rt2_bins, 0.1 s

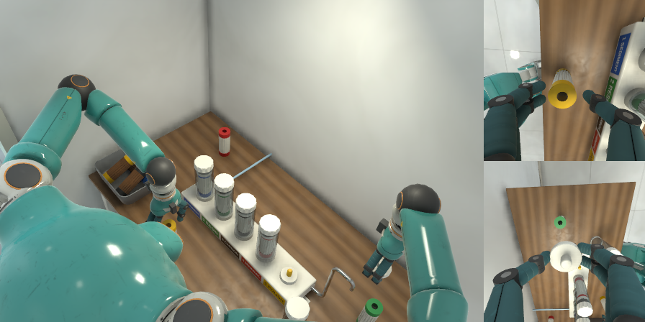R 433 -414 292, 0 0 -100, -98 20 0, 39, tips 0 -27 144, 12 27 146, -12 30 146. L 303 132 110, 0 1 -100, 98 -20 0, 57, tips 0 37 145, 12 -36 147, -12 -36 146. Base. Camera -143 -412 1128, 56 38 -73, 60 -80 4

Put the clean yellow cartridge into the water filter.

0 128 128 128 128 128 128 207 128 128 128 128 128 128 128 128 128 128 128 128 128 128 128 149 128 125 128 128 132 128 128 131 128 128 128 128
